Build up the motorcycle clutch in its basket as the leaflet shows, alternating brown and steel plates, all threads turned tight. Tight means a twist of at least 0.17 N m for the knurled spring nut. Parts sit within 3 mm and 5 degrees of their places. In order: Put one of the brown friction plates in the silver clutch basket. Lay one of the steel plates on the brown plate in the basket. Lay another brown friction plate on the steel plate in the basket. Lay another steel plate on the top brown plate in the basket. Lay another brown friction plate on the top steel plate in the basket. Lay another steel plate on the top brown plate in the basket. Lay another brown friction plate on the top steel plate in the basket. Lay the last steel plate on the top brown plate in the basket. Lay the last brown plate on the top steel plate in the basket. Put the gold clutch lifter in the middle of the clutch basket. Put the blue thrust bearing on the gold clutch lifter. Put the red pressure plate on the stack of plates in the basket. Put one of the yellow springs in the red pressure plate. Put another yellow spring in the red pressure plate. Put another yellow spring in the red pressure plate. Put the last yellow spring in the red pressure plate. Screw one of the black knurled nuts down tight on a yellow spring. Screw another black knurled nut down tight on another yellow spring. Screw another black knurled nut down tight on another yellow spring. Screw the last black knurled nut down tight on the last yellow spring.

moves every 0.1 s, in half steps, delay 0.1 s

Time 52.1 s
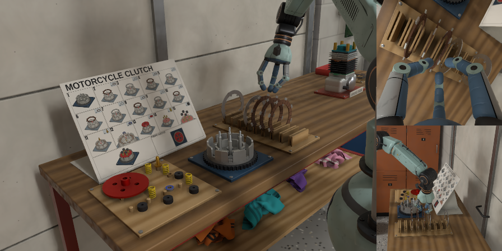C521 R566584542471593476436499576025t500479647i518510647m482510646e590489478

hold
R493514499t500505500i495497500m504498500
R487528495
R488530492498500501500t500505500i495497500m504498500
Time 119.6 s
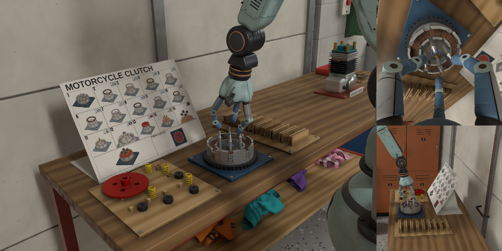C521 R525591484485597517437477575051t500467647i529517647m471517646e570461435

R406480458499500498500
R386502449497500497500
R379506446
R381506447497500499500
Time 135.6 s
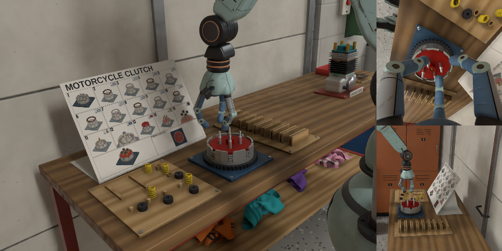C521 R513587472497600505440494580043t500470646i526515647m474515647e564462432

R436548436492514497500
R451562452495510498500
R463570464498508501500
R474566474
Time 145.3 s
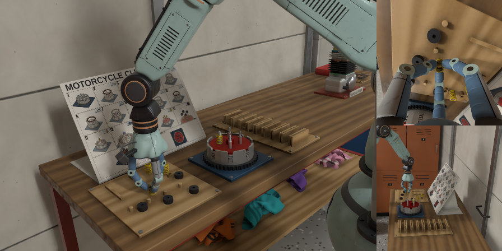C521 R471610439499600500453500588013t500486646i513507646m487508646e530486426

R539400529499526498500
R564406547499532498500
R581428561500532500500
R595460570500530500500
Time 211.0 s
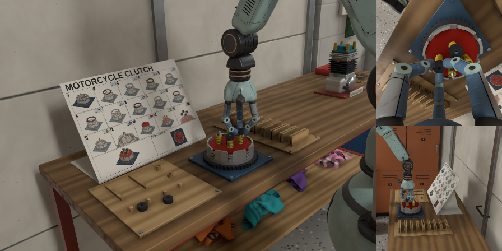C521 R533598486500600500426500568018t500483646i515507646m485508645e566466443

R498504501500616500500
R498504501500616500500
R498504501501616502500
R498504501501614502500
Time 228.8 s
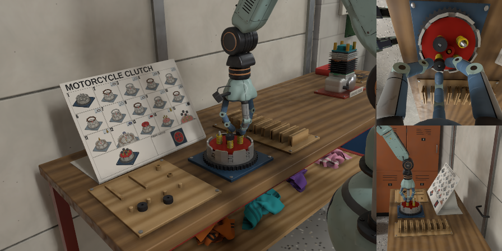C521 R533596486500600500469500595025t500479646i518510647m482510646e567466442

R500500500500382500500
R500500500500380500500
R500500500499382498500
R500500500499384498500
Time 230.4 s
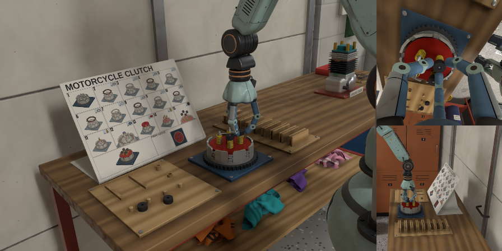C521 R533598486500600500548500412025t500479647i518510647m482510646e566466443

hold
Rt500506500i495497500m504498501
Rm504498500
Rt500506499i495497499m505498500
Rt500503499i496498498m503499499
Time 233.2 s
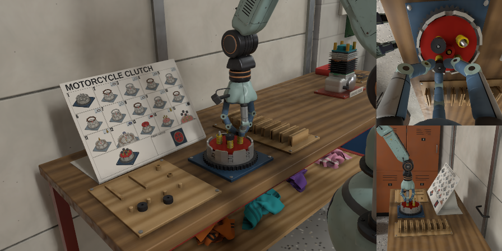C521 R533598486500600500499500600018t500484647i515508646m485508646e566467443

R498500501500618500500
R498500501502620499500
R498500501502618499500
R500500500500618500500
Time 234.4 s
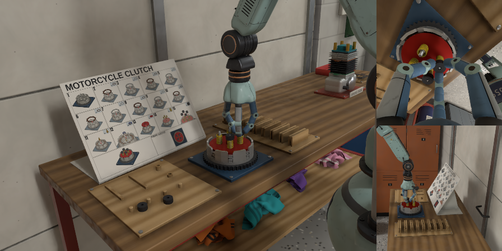C521 R532598486500600500574500433018t500484647i515508647m485508646e566467443

R500498500500498500500t500509496i489494495m509495496
R500496500500484500500t500503499i496498499m503498499
R502494499500464500500t500499500i501500500m499500500
R502492499500430500500t500497500i503501500m498501500
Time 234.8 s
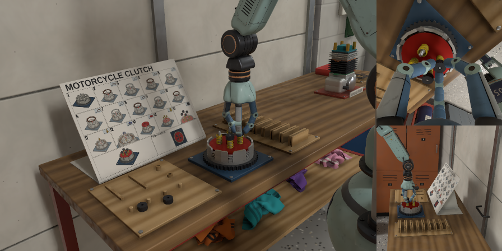C521 R532598486500600500577500436019t500484647i516509647m485508647e566467443

R500492500500400500500t500497499i503501499m498502499
R500494500500386500500
R500498500500382500500t500499500m500501500
R500500500500380500500t500499500
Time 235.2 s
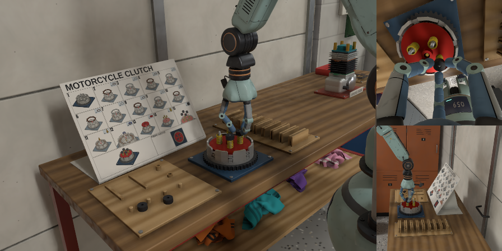C521 R533597485500600500600500497024t500480646i518510647m482510646e567466442

R500500500500380500500m500500501
R500500500500382500500
R500500500500382500500
R500500500500382500500
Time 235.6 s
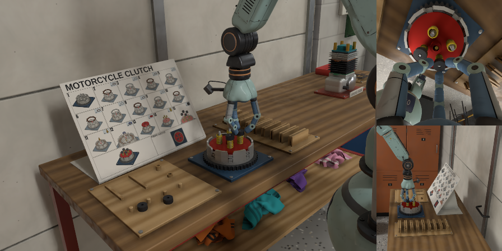C521 R533597485500600500564500577026t500479646i519511646m482510647e567466442

R500500500500380500500i499500500
R500500500499380498500
R500500500499380498500
R500500500498382501500
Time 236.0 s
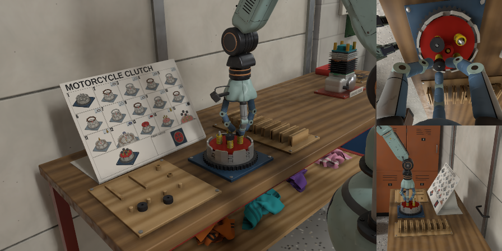C521 R533597485500600500480500598026t500479646i518511646m482510647e567466442

R501500502498382501500
R501500502500382500500
R500500500500380500500
R500500500500382500500
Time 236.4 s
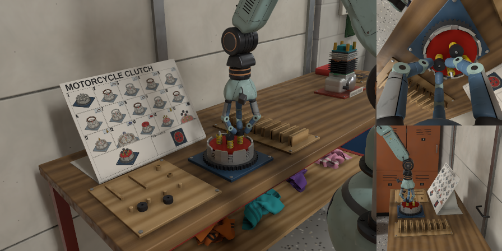C521 R533597486500600500411500546025t500479646i518511646m482510647e567466443

R498500501500380500500
R500500500500382500500
R500500500500382500500
R500500500500382500500
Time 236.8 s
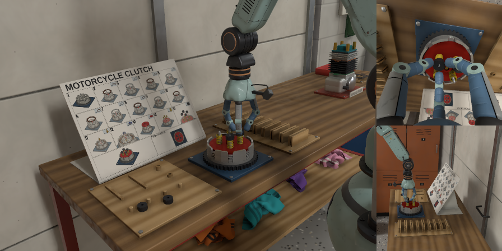C521 R533597486500600500405500469025t500479646i518511646m482510647e567466443

R500502500500382500500
R500504500500380500500
R500506500500382500500
R500506500500382500500
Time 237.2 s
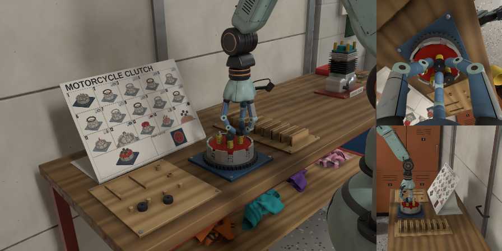C521 R533597486500600500475500403025t500479646i518511646m482510647e567466443

R500506500500390500500
R501504497500430500500m500503500
Rm499504500
R500500500m499502500
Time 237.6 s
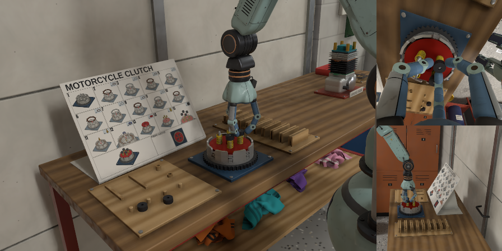C521 R533598486500600500547500412025t500479646i518511646m483509647e566467443

R500500500500500500500m499500500
hold
Rt500505500i495497500m505497500
Rt500502499i498498499m503498499
R498500501t500508497i490494495m511494495
Rt500513493i483490490m516490490
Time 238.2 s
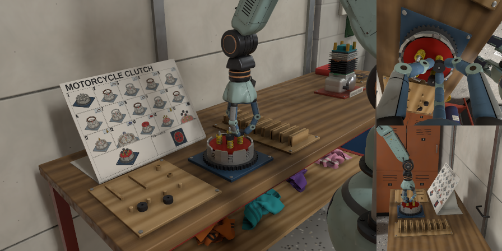C521 R533598486500600500548500412021t500481647i516510647m484509647e566467443

R500500500500502500500t500513494i483490490
R500500500500514500500
R498498501500532500500
R498498501500566500500i484492491
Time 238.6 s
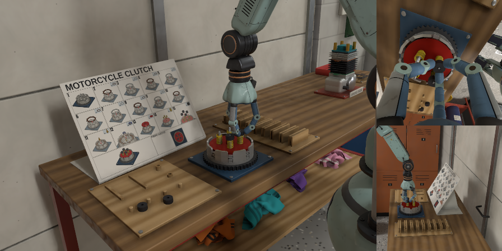C521 R533598486500600500546500411018t500483645i515508646m486509645e566467443

R498500501500598500500t500512494i482491490m515490491
R498498501500612500500t500514493i480490488m517489489
R498498501502616499500t500516492i477489486m519487487
R498498501502616499500t500517491i476489485m520486486
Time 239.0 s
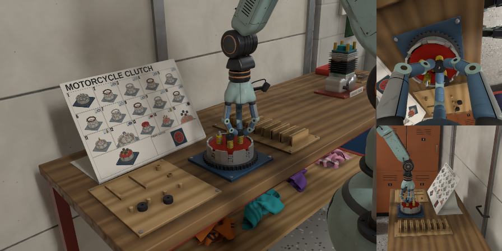C521 R533598486500600499481499402017t500483645i515508646m486509645e566467444

R498498501501614502500
R498498501501616502500
R498498501500618500500
R498498501500618500500
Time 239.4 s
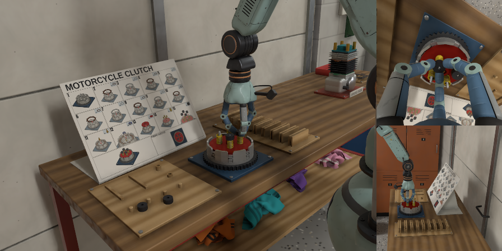C521 R533598486500600500413500452017t500483645i515507645m486508645e566467443

R498498501500616500500
R498498501500614500500
R500498500500612500500
R500498500500600500500i477492486
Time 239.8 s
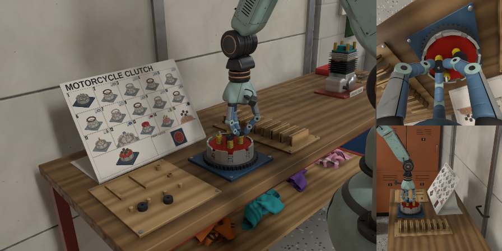C521 R532598486500600500407500536017t500483645i515506645m486508645e566467443

R500498500500582500500t500515493i479494489m517488489
R500498500500558500500t500512494i483497492m513490492
R500498500500538500500
R500498500500526500500t500513494i482496491m515489491
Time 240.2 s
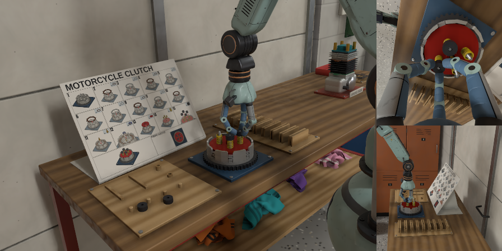C521 R532598486500600499442500582017t500483645i515507645m486508645e566467444

R500498500500524500500t500515493i480494489m518488489
R500498500502526499500t500516491i477493486m520486486
R500498500502526499500t500517491i476492486m521485486
R500498500500526500500
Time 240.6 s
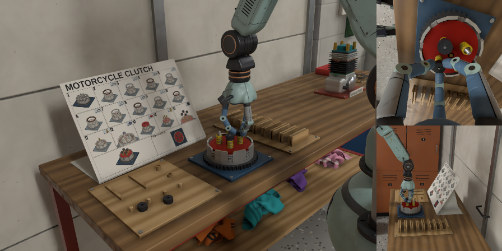C521 R532598486500600500463500593017t500483645i515507645m486509645e566467443

R500500500500500500500
Ri475493485m520484485
hold
hold
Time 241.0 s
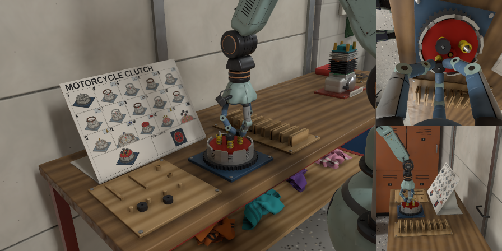C521 R532598485500600500467500595017t500484645i514507645m486509645e566467443

hold
R500500500500502500500i476494486
R500500500500510500500
R500500500500518500500
R500500500500524500500
R500500500500524500500
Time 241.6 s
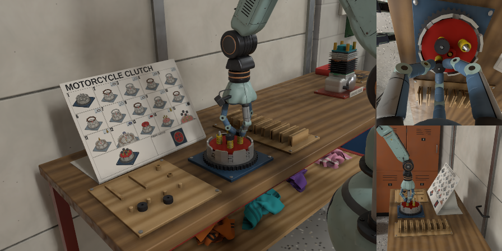C521 R532598485500600500472500596017t500484645i514507645m486509645e566467443

R500500500500524500500
R500500500500522500500
R500500500500518500500i475495486m520483485
R500500500500512500500
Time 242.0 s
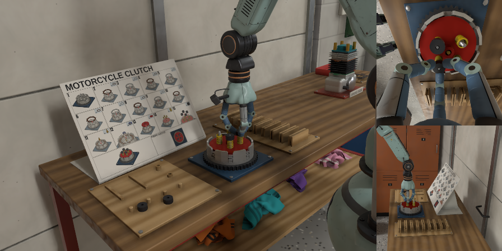C521 R532598486500600500490500600017t500484645i515507645m486510645e566467443

R500500500500508500500
R502500499500508500500
R502500499500510500500i474496486m519481485
R500500500500510500500
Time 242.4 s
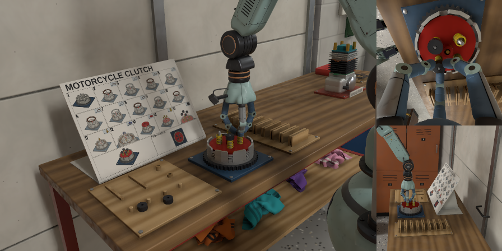C521 R532598486500600500497500600017t500484645i515507645m486510645e566467443

R500500500500508500500
R500500500500508500500
R500500500500508500500
R500500500500510500500
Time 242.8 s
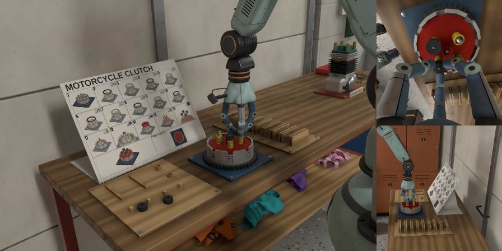C521 R532598486500600500503500600016t500484645i512510645m487510645e566467443

R499498498500510500500i481489487m517480486
R499498498500510500500
R500500500500514500500
R499500498500520500500i481488487m517480485
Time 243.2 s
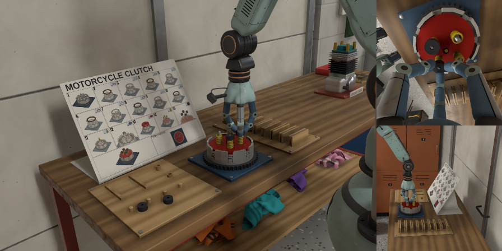C521 R533598486500600500509500600016t500484645i510512645m487510645e566467443

R499500498500518500500
R499500498500512500500i482487487
R499498498500510500500
R500500500500498500500
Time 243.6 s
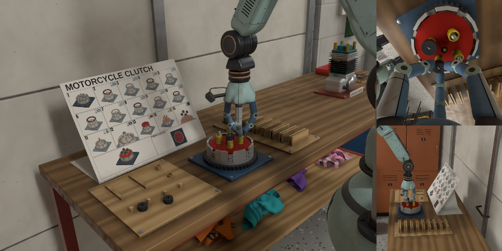C521 R533598486500600500521500598016t500483645i511511645m487510645e566467444

hold
R499500498t500518490m515480486
Ri482487488
hold
Rt500511495i490492494m510490493
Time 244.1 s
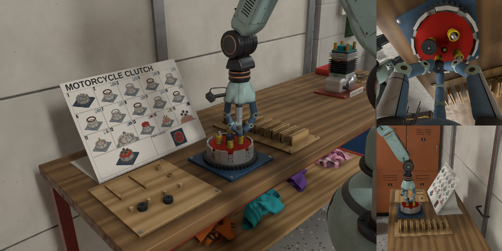C521 R533599486500600500519500598016t500483645i511511645m487509645e566467444

R499498498t500501500i499499500m501499500
Rt500498500i501501500m498501500
R499498498500500500500t500496500i503502500m496501500
Rt500491500i509504500m491503500
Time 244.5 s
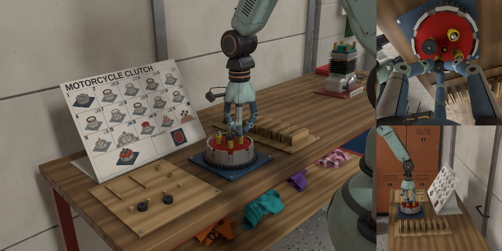C521 R533598486500600500520500598020t500481646i513512646m486511646e566467443

R500500500t500486500i516506500m485506500
Rt500489501i514504501m487505501
Ri508502501m492503501
Ri505501502
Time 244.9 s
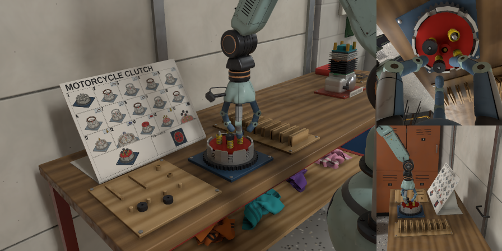C521 R533598486500600500519500598044t500469646i524516645m474516646e566467443

Ri504502501
Ri504502501
R500496500
R497482499i503503501
R496462495502498499500
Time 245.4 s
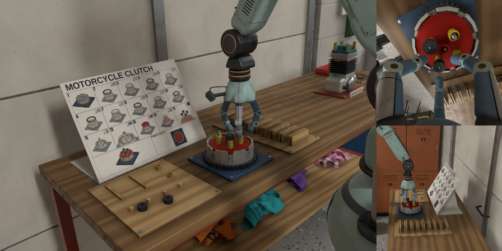C521 R533597486500600500519500598050t500467647i529516647m471516646e566466443

R480456478503494501500i500501500
R451472447500486500500i499500500
R426490423500478500500
R413502414500474500500i499499500
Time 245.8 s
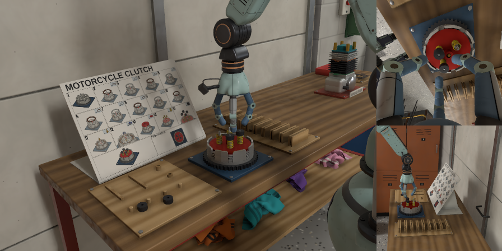C521 R527590480500600501514499599051t500467647i530517647m471516646e568463437

R412506412498474501500
R413508409498474501500
R412508407498474501500
R410508408498474501500
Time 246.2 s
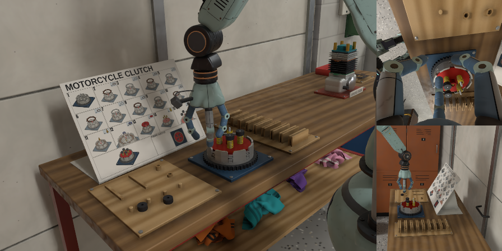C521 R506591458501600501492499600050t500467647i529517647m471516646e559464430

R415516415498476501500
R424530424498478501500
R438546437498480501500
R453560453499482503500
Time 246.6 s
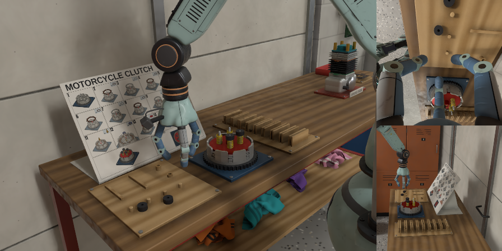C521 R489596440501600501474499597050t500467647i529517647m471516646e548469424

R466564467499484503500
R476556475498488501500
R485538485498494501500
R495518493
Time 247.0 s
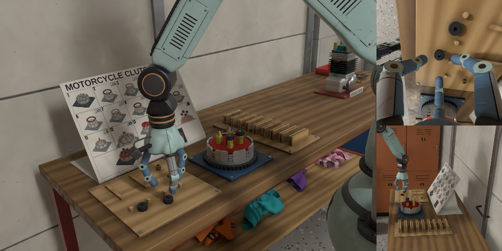C521 R482609433501600500465500594050t500467647i529517647m471516646e537477423

R499504498501498502500
R500500500
hold
R501508502t500511500i490494500m509495500
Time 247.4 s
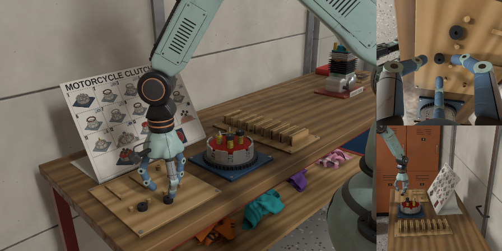C521 R481610432500600500463500593050t500467647i529517647m471516646e535479422

R500524500t500512500i489494500m510494500
R500534500t500513500i488494500m510494500
R498532501t500511500i489494499m511494500
R498524501498502501500t500506500i494497500m504498500
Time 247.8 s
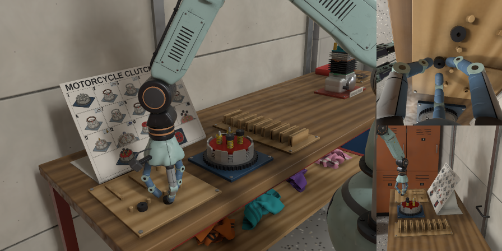C521 R481614432500600500463500593029t500478647i520511647m480512647e533481423

R500512500t500505500i495497500m505497500
R500506500t500504498i497497498m503498498
Rt500508496i491494494m509494495
Rt500511494i486491491m513492492
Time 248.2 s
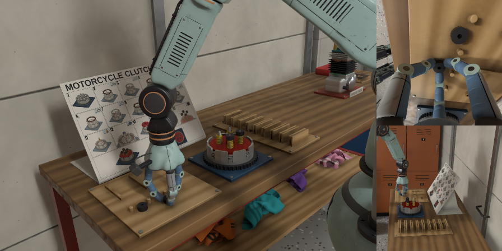C521 R481618432500600500464500593019t500483647i515509647m484510647e531483424

Rt500512494i486491492m514491492
hold
Rm513491493
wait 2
R501472502502496499500
R504440505502488499500
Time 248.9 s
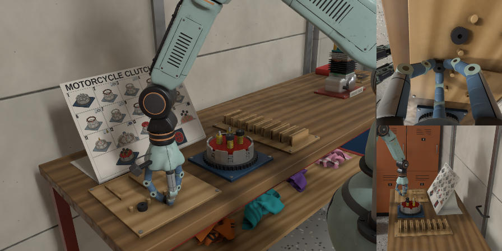C521 R481617432500600500464500593018t500484647i514509646m485509646e531484424

R514414518500458500500
R527404538500424500500
R541410561499404498500
R553428577499400498500
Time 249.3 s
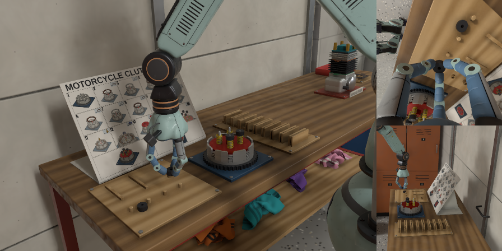C521 R485598438499600500430499571018t500484647i514509646m485509646e542473423

R563458595499404498500
R571484609501410497500
R575496614501414497500
R576498611502416499500
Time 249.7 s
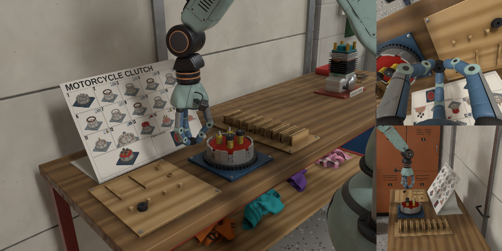C521 R497590457500600500401500516018t500484647i514509646m485509646e554467429

R575500609502418499500
R570502603501422497500
R550512576501444497500
R530522548502466499500i487490493m512490494
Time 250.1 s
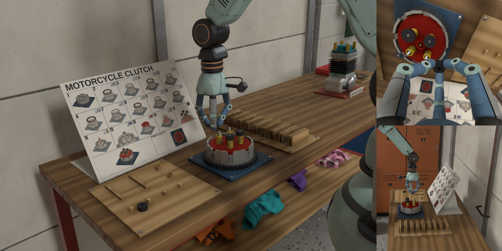C521 R515590482500600499412499452018t500484647i514509646m485509646e561467438

R512518523502484499500
hold
hold
hold
